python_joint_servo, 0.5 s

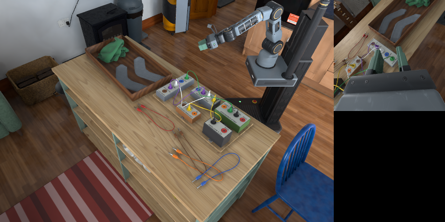R joints -27 18 92 -70 28 -95, 635 202 315, 89 -4 -45, -6 -100 -4, 34. Torso joints 471. Base. Camera 886 1543 1171, -2 -67 -74, -100 1 1
arm.servo_j([-0.472, 0.307, 1.614, -1.220, 0.486, -1.663])
arm.gripper.move(0.034)
torso.move(0.471)
base.move(0.000, 0.000, 0.000)

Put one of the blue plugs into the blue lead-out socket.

arm.servo_j([-0.473, 0.305, 1.615, -1.220, 0.486, -1.664])
base.move(-0.063, -0.009, 0.312)
